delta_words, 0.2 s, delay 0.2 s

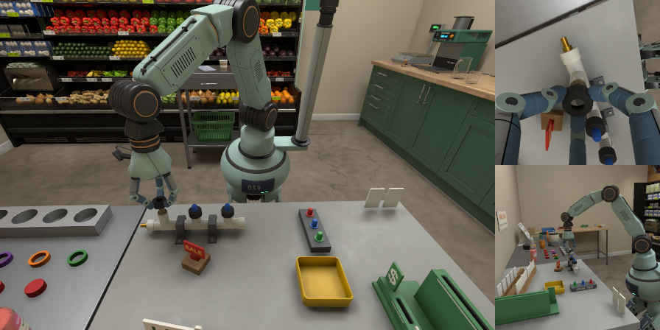R -219 383 456, 0 100 -1, 75 0 66, 27, tips 0 -22 146, 19 10 146, -18 11 146. Base. Camera 499, 0 52 85, 100 -1 0

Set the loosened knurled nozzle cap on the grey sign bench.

R left 8 up 36 near 59 ccw 2 close 15t500518492i476488486m521486487
